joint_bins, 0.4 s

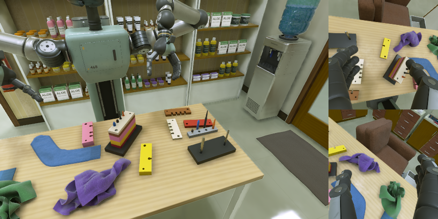R joints 54 117 -30 141 -36 5 -172, 478 -337 1163, 82 29 -50, 50 -79 36, 126, tips 0 -75 145, 23 74 147, 0 74 147, -23 74 147. L joints 134 63 -90 134 -75 13 -110, 481 186 1159, 56 -32 -77, -23 -95 22, 95, tips 0 56 146, 23 -57 147, 0 -57 147, -23 -57 147. Torso joints 659. Base. Camera 1118 -110 1481, -73 35 -58, 43 91 1

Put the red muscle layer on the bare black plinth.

128 128 128 128 128 128 128 255 128 128 128 128 128 128 128 128 128 128 128 128 162 140 68 119 123 131 143 207 128 128 128 128 128 128 128 128 128 128 128 128 128 128 128 128
